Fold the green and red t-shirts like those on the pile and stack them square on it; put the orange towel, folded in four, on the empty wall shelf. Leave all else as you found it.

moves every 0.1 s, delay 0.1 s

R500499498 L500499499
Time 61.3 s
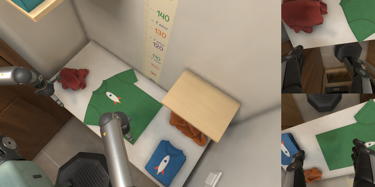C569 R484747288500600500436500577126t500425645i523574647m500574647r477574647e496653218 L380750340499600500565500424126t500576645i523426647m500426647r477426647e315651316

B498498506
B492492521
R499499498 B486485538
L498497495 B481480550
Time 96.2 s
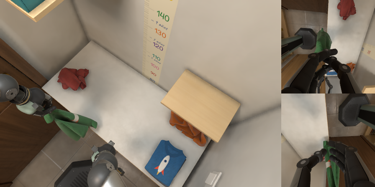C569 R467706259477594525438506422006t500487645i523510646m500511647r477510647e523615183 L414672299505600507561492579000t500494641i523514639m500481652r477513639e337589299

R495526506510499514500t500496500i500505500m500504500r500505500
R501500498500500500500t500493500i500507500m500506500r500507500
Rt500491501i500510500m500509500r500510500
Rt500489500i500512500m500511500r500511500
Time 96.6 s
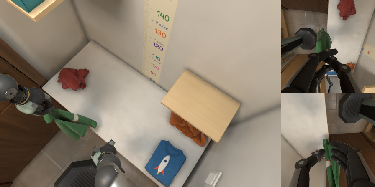C569 R467708260474593527438505422017t500482645i523516646m500517647r477516647e525620181 L414672299505600507561492579000t500494641i523514639m500482652r477513639e336589299

Rt500488500i500512500m500512500r500512500
Rt500489500i500511500m500511500r500511500
Rt500492500
hold
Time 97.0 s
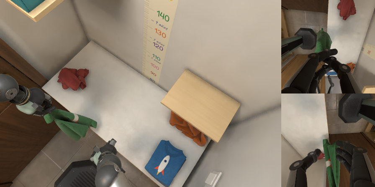C569 R467708260474593527438505422042t500470645i523530647m500530647r477530647e525620181 L414672299505600507561492579000t500493641i523514639m500481652r477513639e337589299

Lt500482486
hold
hold
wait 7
B500507500
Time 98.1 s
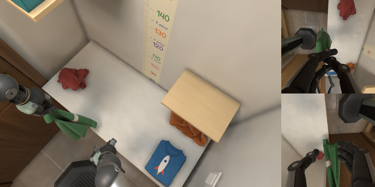C569 R467708260474593527438505422048t500466645i523532646m500532647r477532647e525620181 L414672299505600507561492579000t500492641i523514639m500481652r477513639e337589299

B500521500
B500534500
B500539501
B500534501
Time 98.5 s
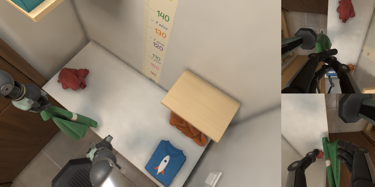C569 R460708265474593527438505422048t500466645i523532646m500532647r477532647e519620186 L407672305504600507561492579000t500493641i523514639m500481652r477513639e330589304

B500520501
hold
hold
hold
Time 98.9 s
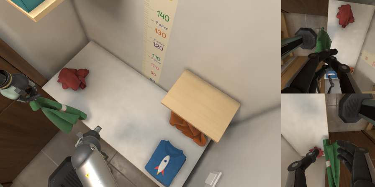C569 R451708272475593526438505422048t500466645i523532646m500532647r477532647e511620192 L398672312506600506561492579000t500493641i523514639m500481652r477513639e322589310

hold
hold
R491499505
hold
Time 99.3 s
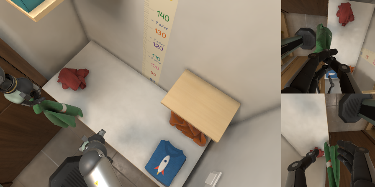C569 R454708270474593527438505422048t500466645i523532646m500532647r477532647e512620192 L401672309505600507561492579000t500492641i523514639m500481652r477513639e323589309

hold
hold
hold
hold
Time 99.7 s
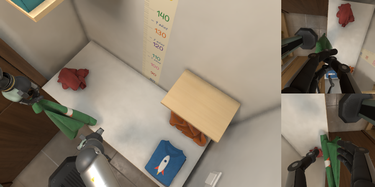C569 R453708271474593527438505422048t500466645i523532646m500532647r477532647e511620192 L400672310505600507561492579000t500493641i523514639m500481652r477513639e322589309

Rm500499500r500499500
R497501502501500500500t500504500i500496500m500496500r500496500 L499499503501503500500
R497504504502500501500t500505500i500495500m500494500r500495500 L503499505501507500500
R498506506504500502500t500505500m500494500r500495500 L507499506502511501500
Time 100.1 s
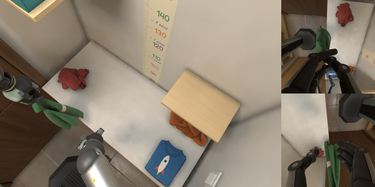C569 R453709271474593527438506422045t500468645i523531647m500530647r477530647e512620192 L400672311505600508563491577000t500493641i523514639m500481652r477513639e323589309

R498508507505501502500t500502500i500499500m500499500r500499500 L510499507503514501500
R498509507505501502500 L511499508504516501500
R497509507506500502500t500499500i500501500m500502500r500502500 L510499508504516501500
R497509507506500502500t500497500i500503500m500503500r500503500 L509499508503516500500
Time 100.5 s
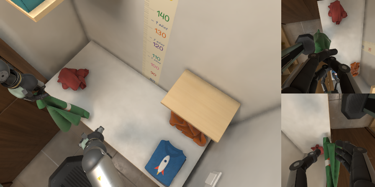C569 R452713275471590534437509423039t500471645i523528646m500528647r477528647e513624192 L405672315505599511579489561000t500492641i523514639m500481652r477513639e327588309

R497509508505501502500t500498500i500501500m500502500r500501500 L509498509503516500500
R496508508505501502500t500496500i500504500m500504500r500504500 L508498509504516501500e510496497
R496508508505500502500t500499500i500501500m500501500r500501500 L509499509504515501500e510495497
R498509508506500502500t500496500i500504500m500504500r500504500 L510499509504516501500
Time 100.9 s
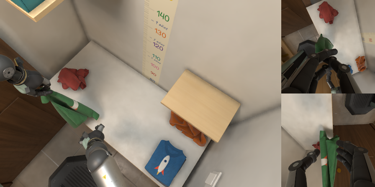C569 R450717279469586541436513424045t500468645i523531647m500531647r477531647e514630192 L409672319507599514591488539000t500493641i523514639m500481652r477513639e330587309

R498509507506501502500t500498500i500501500m500501500r500501500 L509499509503516501500
R497509507505501503500t500495500i500504500m500504500r500505500 L509499508503515500500
R497508508505500502500t500498500i500501500m500501500r500501500 L509498509504515500500
R496508508506500502500t500496500i500504500m500504500r500504500 L509498509504516501500
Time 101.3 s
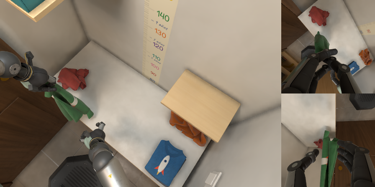C569 R450721283466581548435517426050t500465645i523533646m500533647r477534647e515636191 L414672324510598517598488516000t500492641i523514639m500481652r477513639e333586309

R497509508506501502500t500499500i500502500m500502500r500501500 L509499509503516501500
R498509508505501502500t500495500i500505500m500505500r500505500 L510499509503516501500
R497508508505500502500t500498500i500501500m500501500r500501500 L510499509504516500500
R496509508506500503500t500495500i500504500m500504500r500504500 L509499509504516500500e507498498
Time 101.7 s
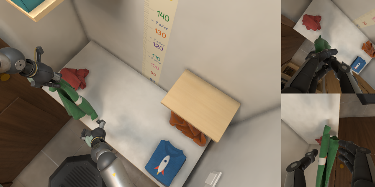C569 R449725287464576554434521427056t500462645i523537646m500537647r477537647e515641191 L419671328512597519599489491000t500493641i523514639m500481652r477513639e336586308

R497509508505501502500t500498500i500501500m500501500r500501500 L508499508503515501500e507498498
R498507506504501501500t500495500i500505500m500505500r500505500 L507498507503512501500e507502502
R498504504503500501500t500493500i500507500m500507500r500507500 L504498504502508500500e504505504
R499502501502500501500t500491500i500509500m500509500r500509500 L502499502501505500500e503504503
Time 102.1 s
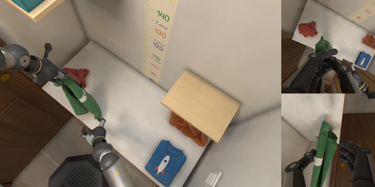C569 R448729291463571559433524429063t500459645i523540646m500540647r477540647e515647191 L422671332515597521595491471000t500492641i523514639m500481652r477513639e338586308

hold
R499499499t500496500
hold
hold
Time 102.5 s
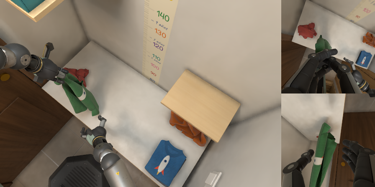C569 R448729291462570560433524430077t500451645i523547647m500547647r477547647e515648191 L423671333516597521594492468000t500492641i523514639m500481652r477513639e338586309

hold
R498499500 L498499500
L497499500
hold
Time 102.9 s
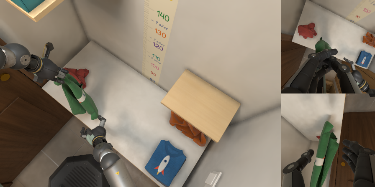C569 R447729291462570560433524430078t500451645i523547646m500547647r477547647e515648191 L423671333516597521594492468000t500493641i523514639m500481652r477513639e338586309

hold
R499500499
hold
hold
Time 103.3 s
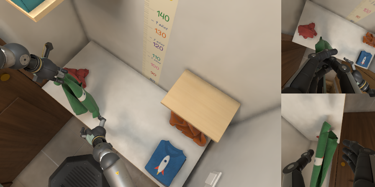C569 R447729291462570560433524430078t500451645i523547646m500547647r477547647e515648191 L422671333516597521594492468000t500492641i523514639m500481652r477513639e338587309

hold
hold
hold
hold
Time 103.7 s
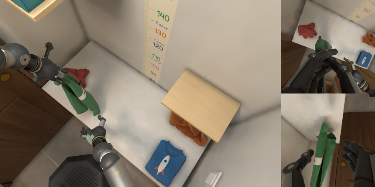C569 R447729291462570560433524430078t500451645i523547646m500547647r477547647e515648191 L422671333516597521594492468000t500491641i523514639m500480652r477513639e338587309

hold
hold
hold
hold
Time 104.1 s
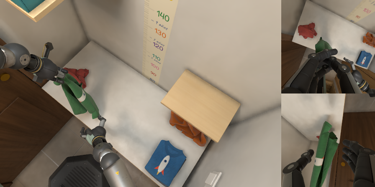C569 R447729291462570560433524430078t500451645i523547646m500547647r477547647e515648191 L422671333516597521594492468000t500493641i523514639m500481652r477513639e338587309

hold
hold
hold
hold
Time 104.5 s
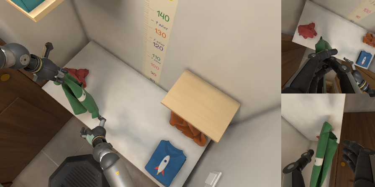C569 R447729291462570560433524430078t500451645i523547646m500547647r477547647e515648191 L422671333516597521594492468000t500492641i523514639m500481652r477513639e338587309

hold
hold
hold
hold
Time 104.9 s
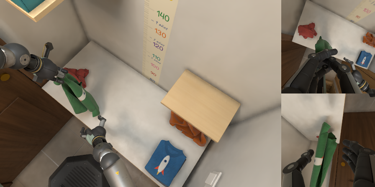C569 R447729291462570560433524430078t500451645i523547646m500547647r477547647e515648191 L422671333516597521594492468000t500492641i523514639m500481652r477513639e338587309

hold
hold
hold
hold
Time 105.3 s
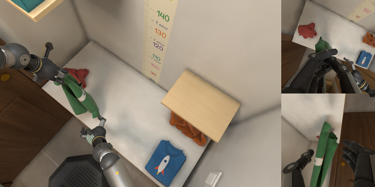C569 R447729291462570560433524430078t500451645i523547646m500547647r477547647e515648191 L422671333516597521594492468000t500493641i523514639m500481652r477513639e338587309

hold
hold
hold
hold
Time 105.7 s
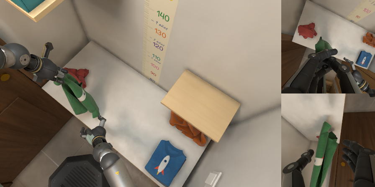C569 R447729291462570560433524430078t500451645i523547646m500547647r477547647e515648191 L422671333516597521594492468000t500492641i523514639m500481652r477513639e338587309

hold
hold
hold
hold
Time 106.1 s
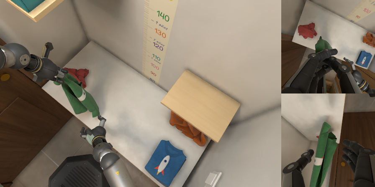C569 R447729291462570560433524430078t500451645i523547646m500547647r477547647e515648191 L422671333516597521594492468000t500493641i523514639m500481652r477513639e338587309

hold
hold
hold
hold
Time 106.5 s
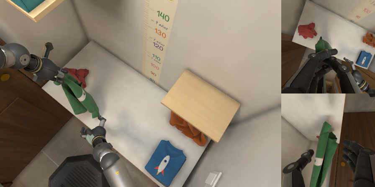C569 R447729291462570560433524430078t500451645i523547646m500547647r477547647e515648191 L422671333516597521594492468000t500492641i523514639m500481652r477513639e338587309

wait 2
R495500496501503501500
R491501493501507502500t500501500i500498500m500499500r500499500e500504499
R487502490501511502500t500504500
R483502488501514503500t500508500i500496500m500497500r500497500
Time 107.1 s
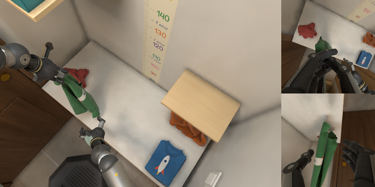C569 R446730290464569563429524433078t500451645i523547646m500547647r477547647e515649191 L422671333516597521594492468000t500492641i523514639m500480652r477513639e338586309

R482502488502515503500t500502500i500498500
R482503490502515503500t500504500i500497500r500497500
R483503493502515504500t500499500i500499500r500499500
R483503495502515504500t500502500i500499500r500499500
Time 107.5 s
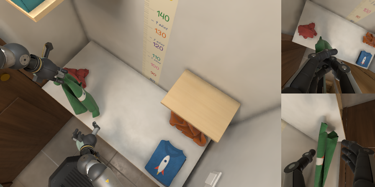C569 R439731286476567571416522451071t500456645i523544646m500545647r477545647e515656191 L422671333516597521594492468000t500493641i523514639m500481652r477513639e338586309

R484503496502515503500t500507500i500496500m500496500r500496500e492520515
R484503497502515503500t500501500i500497500m500497500r500497500e490521518
R486503500502515503500t500502500i500498500m500499500r500499500e488523518
R486503502502515504500t500506500i500496500m500497500r500497500e486523519
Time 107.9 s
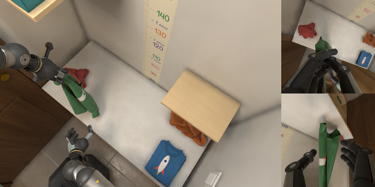C569 R432733284489564576406518472065t500459645i523541646m500542647r477542647e511665198 L422671333516597521594492468000t500492641i523514639m500481652r477513639e338586309

R487503504502515504500t500499500i500498500r500498500e484519523
R488504505502515503500t500503500i500498500m500498500r500498500e482513530
R488503507503515503500t500499500m500498500r500498500e479501541
R488503509504515503500i500498500
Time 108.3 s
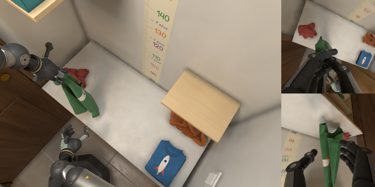C569 R427734286504561579401513495061t500461645i523539646m500540647r477540647e504673208 L422671333516597521594492468000t500492641i523514639m500481652r477513639e338586309

R489504511504515503500t500502500i500499500r500499500
R488504512504515503500t500506499i500497500m500498500r500498500
R488503513504515503500t500501500i500498500m500497500r500497500
R488503515504515503500t500504500i500497500
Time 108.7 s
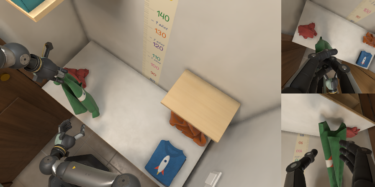C569 R422736292519557580402508518058t500463645i523538647m500539647r477539647e492672227 L422671333516597521594492468000t500492641i523514639m500481652r477513639e338587309

R489503517503514503500t500499500i500499500m500499500r500499500
R490503519503514503500t500501500m500499500r500499500
R493502516503512502500t500499500i500499500m500498500r500498500
R494501512503508502500
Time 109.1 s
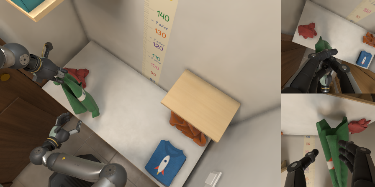C569 R418737300534554577408502540055t500464645i523536647m500537647r477537647e480680234 L422671333516597521594492468000t500492641i523514639m500481652r477513639e338587309

R497500506
R500500500500501500500i500499500
hold
hold
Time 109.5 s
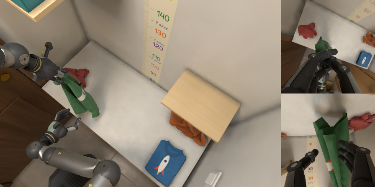C569 R416738304540553575412500547053t500464645i523535647m500535647r477535647e475683236 L422671333516597521594491468000t500493641i523514639m500481652r477513639e338587309

hold
hold
hold
hold
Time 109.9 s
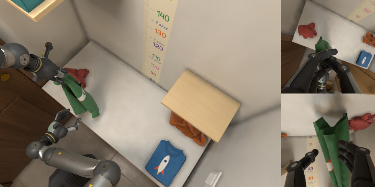C569 R416738304540553575412500547053t500464645i523535647m500535647r477535647e475683236 L422671333516597521594492468000t500492641i523514639m500481652r477513639e338587309

R500500502t500499500i500501500r500501500
R499502506t500498500i500502500m500501500
R500505510t500497500i500503500m500502500r500503500
R501507512
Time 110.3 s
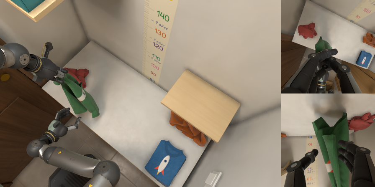C569 R416739306540553575412500547054t500463645i523536647m500535647r477536647e475684236 L422671333516597521594492468000t500491641i523514639m500480652r477513639e338587309

R503508512
R505507511
R507507512
R507508511
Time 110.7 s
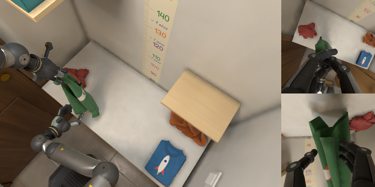C569 R418743312540553575412500547057t500461645i523537647m500537647r477538647e473687235 L422671333516597521594492468000t500493641i523514639m500481652r477513639e338587309

R506507508
R505504505
R503502502
hold
